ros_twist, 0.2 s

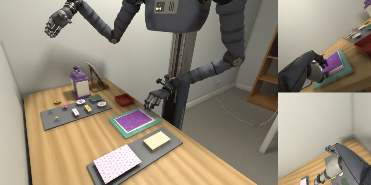R 458 -376 427, 41 78 -47, 69 -61 -39, 96, tips 15 -12 123, 21 106 124, 4 106 125, -13 107 122, -28 104 102. L 244 27 41, 57 -7 -82, -81 10 -57, 12, tips 15 -33 124, 24 -61 125, 6 -60 125, -10 -41 66, -22 -39 60. Base. Camera 798 428 477, -68 -58 -45, -66 75 2

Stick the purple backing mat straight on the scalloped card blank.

right_twist: {linear: {x: 0.000, y: 0.000, z: 0.000}, angular: {x: 0.00, y: 0.00, z: 0.00}}
right_gripper: {position: 0.096}
right_thumb: {thumb_x: 0.000, thumb_y: 0.000, thumb_z: 0.000}
right_index: {index_x: 0.000, index_y: 0.000, index_z: 0.000}
right_middle: {middle_x: 0.000, middle_y: 0.000, middle_z: 0.000}
right_ring: {ring_x: 0.000, ring_y: 0.000, ring_z: 0.000}
right_little: {little_x: 0.000, little_y: 0.000, little_z: 0.000}
left_twist: {linear: {x: -0.011, y: 0.003, z: 0.040}, angular: {x: 0.00, y: 0.00, z: 0.00}}
left_gripper: {position: 0.012}
left_thumb: {thumb_x: 0.000, thumb_y: 0.000, thumb_z: 0.000}
left_index: {index_x: 0.000, index_y: 0.000, index_z: 0.000}
left_middle: {middle_x: 0.000, middle_y: 0.000, middle_z: 0.000}
left_ring: {ring_x: 0.000, ring_y: 0.000, ring_z: 0.000}
left_little: {little_x: 0.000, little_y: 0.000, little_z: 0.000}
cmd_vel: {linear: {x: 0.000, y: 0.000}, angular: {z: 0.00}}
